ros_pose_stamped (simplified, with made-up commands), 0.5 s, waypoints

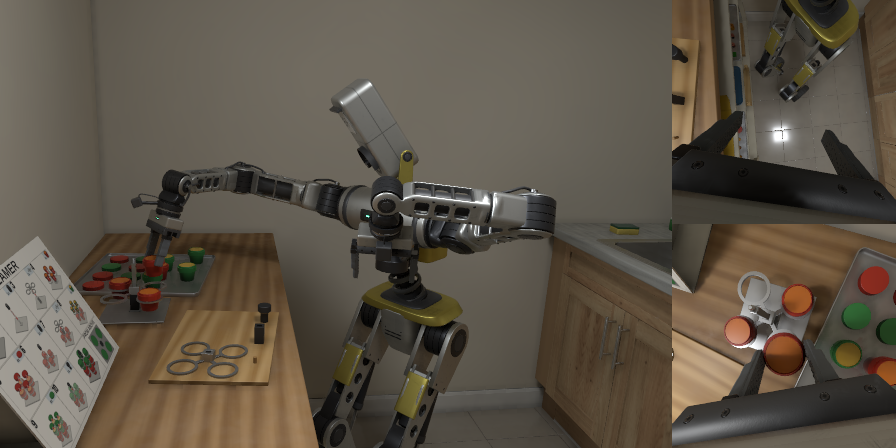R 532 -406 130, 33 -4 -94, -12 -99 0, 54. L 329 199 204, -35 -24 -91, -58 82 0, 110. Base. Camera 1274 923 607, -71 -66 -24, -68 73 4
right_pose: {position: {x: 0.5324, y: -0.4061, z: 0.1302}, orientation: {x: 0.984, y: -0.059, z: 0.168, w: 0.011}}
right_gripper: {position: 0.0539}
left_pose: {position: {x: 0.3291, y: 0.1994, z: 0.2043}, orientation: {x: 0.296, y: -0.930, z: 0.065, w: 0.207}}
left_gripper: {position: 0.1100}
base: {forward: 0.0000, left: 0.0000, turn_left: 0.000}

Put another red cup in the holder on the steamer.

right_pose: {position: {x: 0.5375, y: -0.4010, z: 0.1142}, orientation: {x: 0.984, y: -0.059, z: 0.170, w: 0.009}}
right_gripper: {position: 0.0517}
left_pose: {position: {x: 0.3286, y: 0.1989, z: 0.2046}, orientation: {x: 0.296, y: -0.930, z: 0.066, w: 0.207}}
